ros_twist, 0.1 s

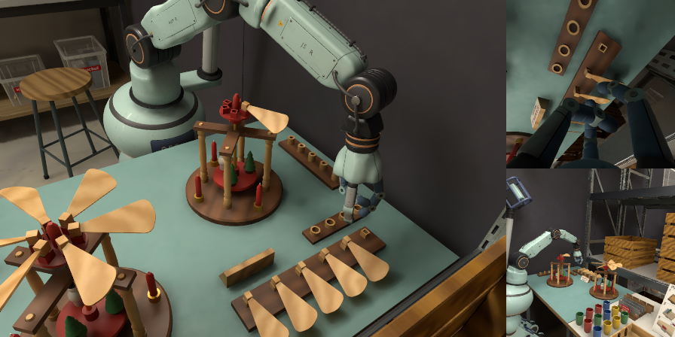R 640 159 919, 15 -1 -99, 99 2 15, 31, tips 0 29 102, 18 10 147, -18 10 146. Base. Camera 958 -308 1432, -65 44 -62, 53 84 4

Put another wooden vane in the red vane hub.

twist: {linear: {x: 0.009, y: 0.001, z: -0.098}, angular: {x: 0.00, y: 0.00, z: 0.00}}
gripper: {position: 0.031}
thumb: {thumb_x: 0.000, thumb_y: 0.000, thumb_z: 0.000}
index: {index_x: 0.000, index_y: 0.000, index_z: 0.000}
middle: {middle_x: 0.000, middle_y: 0.000, middle_z: 0.000}
cmd_vel: {linear: {x: 0.000, y: 0.000}, angular: {z: 0.00}}
